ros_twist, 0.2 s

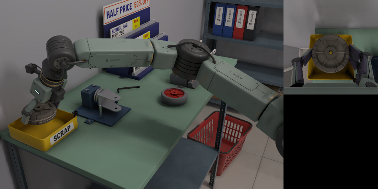R 946 -141 75, 46 -21 -86, -41 -91 0, 99. Base. Camera 563 602 559, 8 -87 -48, -100 -9 0

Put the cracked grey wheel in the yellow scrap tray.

twist: {linear: {x: 0.002, y: 0.001, z: -0.119}, angular: {x: 0.00, y: 0.00, z: 0.00}}
gripper: {position: 0.088}
cmd_vel: {linear: {x: 0.000, y: 0.000}, angular: {z: 0.00}}
